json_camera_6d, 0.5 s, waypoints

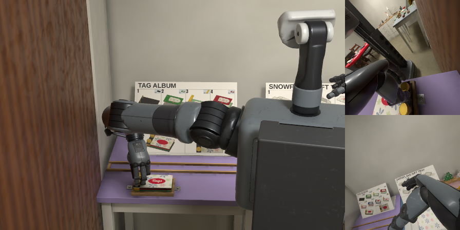R 503 -81 1534, -79 33 51, 39 -38 84, 96, tips 17 -13 122, 29 106 123, 6 107 125, -18 107 121. L -127 227 1738, -1 90 43, -37 -40 84, 29, tips 17 -24 123, 26 -70 125, 6 -70 124, -13 -40 67. Base. Camera 1787, -1 -91 -42
{"right": {"position": [0.503, -0.081, 1.534], "rotation": [-0.471, -0.864, -0.179, 0.385, -0.384, 0.839], "gripper": 0.096, "thumb": [0.017, -0.013, 0.122], "index": [0.029, 0.106, 0.123], "middle": [0.006, 0.107, 0.125], "ring": [-0.018, 0.107, 0.121]}, "left": {"position": [-0.127, 0.227, 1.738], "rotation": [-0.929, 0.153, -0.338, -0.371, -0.402, 0.837], "gripper": 0.029, "thumb": [0.017, -0.024, 0.123], "index": [0.026, -0.070, 0.125], "middle": [0.006, -0.070, 0.124], "ring": [-0.013, -0.040, 0.067]}, "base": [0.000, 0.000, 0.000]}

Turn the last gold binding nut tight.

{"right": {"position": [0.503, -0.081, 1.534], "rotation": [-0.471, -0.864, -0.179, 0.385, -0.384, 0.839], "gripper": 0.096, "thumb": [0.017, -0.013, 0.122], "index": [0.029, 0.106, 0.124], "middle": [0.006, 0.107, 0.125], "ring": [-0.018, 0.107, 0.121]}, "left": {"position": [-0.127, 0.227, 1.738], "rotation": [-0.974, 0.094, -0.207, -0.227, -0.422, 0.878], "gripper": 0.004, "thumb": [0.017, -0.036, 0.122], "index": [0.025, -0.062, 0.124], "middle": [0.006, -0.064, 0.124], "ring": [-0.013, -0.040, 0.064]}, "base": [0.000, 0.000, 0.000]}
